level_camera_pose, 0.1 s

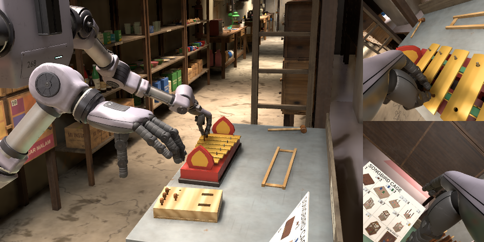R -64 289 710, 34 93 -10, 92 -36 -16, 96, tips 15 -12 123, 26 105 124, 5 106 125, -16 106 122, -40 102 103. L 89 602 1829, 2 100 1, -73 2 -68, 4, tips 14 -37 124, 21 -54 125, 5 -58 125, -12 -43 56, -28 -40 51. Base. Camera 728, -1 29 96, 100 3 0
R484572428534593490592464484096t500500500i500500500m500500500r500500500l500500500 L522650707502600501427502432004t500500500i500500500m500500500r500500500l500500500 B500500500

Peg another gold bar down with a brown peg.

L522652707502600501427502432000t502484494i499507497m500511494
